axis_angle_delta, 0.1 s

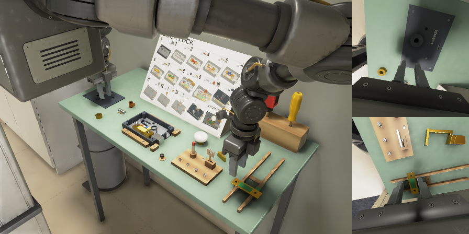R 378 -375 73, 0 0 -100, 100 0 0, 37. L 398 274 46, 0 0 -100, 100 0 0, 24. Base. Camera -173 -649 659, 60 56 -57, 68 -74 0

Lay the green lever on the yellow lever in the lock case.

right position: 0.1 -2.9 -2.6; rotation: -0.23 -0.96 0.18 0.2
left position: 0.0 0.0 0.0
base: 0.0 0.0 0.0
